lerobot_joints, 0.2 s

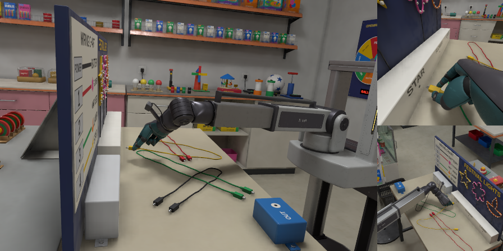R joints -12 94 233 -48 -77 125, 865 19 53, 60 -7 -79, -12 -99 -1, 0, tips 17 38 122, 16 62 122, 7 32 70, -8 29 64, -17 31 57. Torso joints 470. Base. Camera 995 972 363, -31 -92 -23, -95 30 7
{"j1.pos": -11.7, "j2.pos": 94.3, "j3.pos": 232.9, "j4.pos": -47.7, "j5.pos": -77.4, "j6.pos": 125.4, "grip.pos": 0, "thumb_x.pos": 17.3, "thumb_y.pos": 37.7, "thumb_z.pos": 122.1, "index_x.pos": 15.7, "index_y.pos": 62.2, "index_z.pos": 122.1, "middle_x.pos": 6.8, "middle_y.pos": 32.3, "middle_z.pos": 70.3, "ring_x.pos": -7.8, "ring_y.pos": 28.9, "ring_z.pos": 64.3, "little_x.pos": -17.1, "little_y.pos": 31.1, "little_z.pos": 56.7, "t1.pos": 469.7, "forward.pos": 0.0, "left.pos": 0.0, "turn_left.pos": 0.0}

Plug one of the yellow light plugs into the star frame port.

{"j1.pos": -11.6, "j2.pos": 94.4, "j3.pos": 233.0, "j4.pos": -47.7, "j5.pos": -77.4, "j6.pos": 125.4, "grip.pos": 0, "thumb_x.pos": 17.5, "thumb_y.pos": 44.7, "thumb_z.pos": 119.2, "index_x.pos": 17.0, "index_y.pos": 53.7, "index_z.pos": 120.0, "middle_x.pos": 6.9, "middle_y.pos": 32.3, "middle_z.pos": 73.3, "ring_x.pos": -8.8, "ring_y.pos": 29.9, "ring_z.pos": 64.3, "little_x.pos": -16.1, "little_y.pos": 31.1, "little_z.pos": 59.7, "t1.pos": 469.7, "forward.pos": 0.0, "left.pos": 0.0, "turn_left.pos": 0.0}
